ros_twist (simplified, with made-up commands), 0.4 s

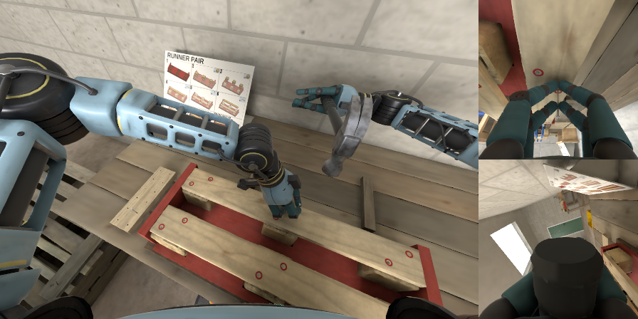R 586 -183 251, 30 95 0, -30 10 -95, 0, tips 19 23 127, 19 33 141, -19 14 140, -19 -10 140. L 318 -130 104, -9 -47 -88, 97 -23 3, 0, tips 19 7 131, 19 -7 131, -19 -8 131, -19 8 131. Base. Head 0 50. Camera 131 -2 517, 63 0 -77, 0 -100 0

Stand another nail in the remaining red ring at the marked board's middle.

right_twist: {linear: {x: 0.000, y: 0.000, z: 0.000}, angular: {x: 0.00, y: 0.00, z: 0.00}}
right_gripper: {position: 0.000}
right_thumb: {thumb_x: -0.004, thumb_y: 0.000, thumb_z: 0.000}
right_index: {index_x: 0.000, index_y: 0.000, index_z: 0.000}
right_middle: {middle_x: 0.000, middle_y: -0.014, middle_z: -0.005}
right_ring: {ring_x: 0.000, ring_y: 0.000, ring_z: 0.000}
left_twist: {linear: {x: 0.000, y: 0.000, z: 0.000}, angular: {x: 0.00, y: 0.00, z: 0.00}}
left_gripper: {position: 0.012}
left_thumb: {thumb_x: 0.000, thumb_y: 0.015, thumb_z: 0.001}
left_index: {index_x: 0.000, index_y: -0.022, index_z: 0.001}
left_middle: {middle_x: 0.000, middle_y: -0.018, middle_z: 0.002}
left_ring: {ring_x: 0.000, ring_y: 0.018, ring_z: 0.002}
cmd_vel: {linear: {x: 0.000, y: 0.000}, angular: {z: 0.000}}
head: {pan: 0.00, tilt: 0.00}
